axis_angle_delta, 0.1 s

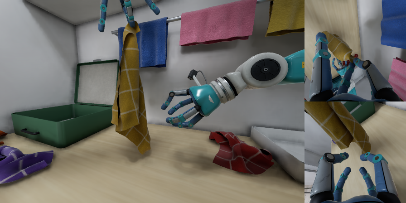R 478 -26 972, 25 82 -52, 6 -55 -83, 41, tips 0 -30 122, 24 0 122, 0 24 122, -24 0 122. L 503 91 1241, 54 -19 -82, 81 39 44, 0, tips 0 3 124, 85 0 118, 0 -7 127, -83 0 119. Base. Head 4 8. Camera 170 6 1057, 99 7 -14, 7 -100 0

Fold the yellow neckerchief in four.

right position: -0.3 0.7 0.3; rotation: -0.03 -0.99 0.11 4.5; gripper: 2.2; thumb: 0.0 0.7 -0.2; index: -0.5 0.0 -0.3; middle: 0.0 -0.5 -0.3; ring: 0.5 0.0 -0.3
left position: 0.0 0.0 0.0; thumb: 0.0 -3.0 -2.5; index: 0.0 0.0 0.0; middle: 0.0 4.5 -4.3; ring: -0.1 0.0 -0.2
